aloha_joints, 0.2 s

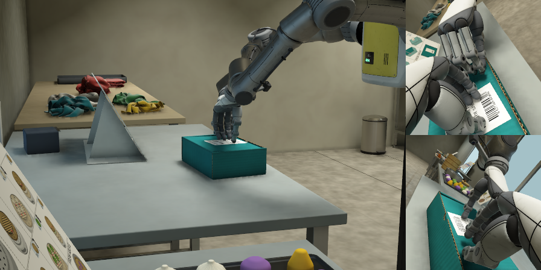R joints 59 62 -79 112 114 -9 -44, 590 -90 879, 15 45 -88, 28 84 48, 12, tips 16 36 134, 25 64 135, 6 64 135, -12 64 131. L joints 91 39 -120 86 -21 17 113, 611 -6 875, -4 -3 -100, -24 97 -2, 28, tips 15 -27 134, 25 -73 136, 6 -72 135, -12 -74 131. Torso joints 728. Base. Camera 1036 1613 1182, -20 -96 -18, -98 20 0
[1.586, 0.680, -2.086, 1.499, -0.373, 0.294, 1.964, 0.27, 0.015, -0.027, 0.134, 0.025, -0.073, 0.136, 0.006, -0.072, 0.135, -0.012, -0.074, 0.131, 1.029, 1.078, -1.376, 1.963, 1.990, -0.164, -0.764, 0.11, 0.016, 0.036, 0.134, 0.025, 0.064, 0.135, 0.006, 0.064, 0.135, -0.012, 0.064, 0.131, 0.728, 0.000, 0.000, 0.000]

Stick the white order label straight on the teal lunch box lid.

[1.585, 0.678, -2.085, 1.494, -0.371, 0.297, 1.963, 0.31, 0.014, -0.027, 0.134, 0.025, -0.072, 0.135, 0.007, -0.077, 0.137, -0.012, -0.074, 0.131, 1.015, 1.075, -1.364, 1.955, 1.990, -0.172, -0.773, 0.37, 0.012, 0.009, 0.137, 0.025, 0.063, 0.136, 0.006, 0.064, 0.135, -0.012, 0.064, 0.131, 0.727, 0.000, 0.000, 0.000]
